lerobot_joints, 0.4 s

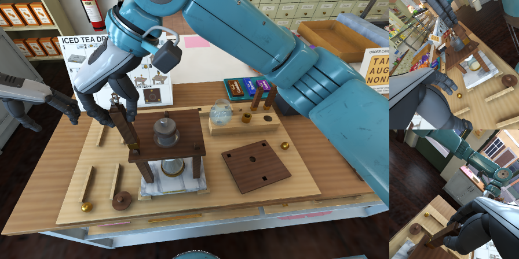R joints 91 3 -59 98 85 -85 0, 388 107 1086, 0 -1 -100, -1 100 -1, 16, tips 14 32 124, 23 63 125, 7 63 125. L joints 80 69 -60 101 112 -77 -46, 469 304 1002, 0 0 -100, -26 96 0, 66, tips 15 -6 124, 24 -87 125, 6 -87 125. Torso joints 269. Base. Camera 159 -7 1318, 63 -6 -78, -10 -100 0
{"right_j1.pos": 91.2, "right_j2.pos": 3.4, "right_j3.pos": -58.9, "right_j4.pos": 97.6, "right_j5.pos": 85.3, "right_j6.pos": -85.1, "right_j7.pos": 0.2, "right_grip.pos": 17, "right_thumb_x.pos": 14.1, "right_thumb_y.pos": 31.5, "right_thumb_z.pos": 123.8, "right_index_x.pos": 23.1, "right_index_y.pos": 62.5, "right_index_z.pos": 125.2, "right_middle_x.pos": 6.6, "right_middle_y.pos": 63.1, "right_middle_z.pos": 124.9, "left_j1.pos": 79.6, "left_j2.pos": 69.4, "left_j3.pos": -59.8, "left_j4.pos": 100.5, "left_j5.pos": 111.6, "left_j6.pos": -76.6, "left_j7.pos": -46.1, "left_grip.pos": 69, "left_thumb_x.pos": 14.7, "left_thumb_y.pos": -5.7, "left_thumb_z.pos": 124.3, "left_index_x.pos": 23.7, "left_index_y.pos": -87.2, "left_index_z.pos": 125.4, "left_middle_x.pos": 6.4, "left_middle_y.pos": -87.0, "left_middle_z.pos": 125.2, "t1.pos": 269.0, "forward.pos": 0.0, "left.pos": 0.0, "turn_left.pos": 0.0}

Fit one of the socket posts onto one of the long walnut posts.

{"right_j1.pos": 90.7, "right_j2.pos": 3.5, "right_j3.pos": -59.2, "right_j4.pos": 98.0, "right_j5.pos": 84.9, "right_j6.pos": -84.7, "right_j7.pos": 0.1, "right_grip.pos": 1, "right_thumb_x.pos": 16.1, "right_thumb_y.pos": 54.7, "right_thumb_z.pos": 115.6, "right_index_x.pos": 21.5, "right_index_y.pos": 50.5, "right_index_z.pos": 121.3, "right_middle_x.pos": 5.4, "right_middle_y.pos": 52.1, "right_middle_z.pos": 120.8, "left_j1.pos": 79.6, "left_j2.pos": 69.4, "left_j3.pos": -59.8, "left_j4.pos": 100.6, "left_j5.pos": 111.7, "left_j6.pos": -76.6, "left_j7.pos": -46.1, "left_grip.pos": 69, "left_thumb_x.pos": 14.8, "left_thumb_y.pos": -5.4, "left_thumb_z.pos": 124.3, "left_index_x.pos": 23.6, "left_index_y.pos": -86.8, "left_index_z.pos": 125.4, "left_middle_x.pos": 6.3, "left_middle_y.pos": -87.3, "left_middle_z.pos": 125.3, "t1.pos": 269.3, "forward.pos": 0.0, "left.pos": 0.0, "turn_left.pos": 0.0}
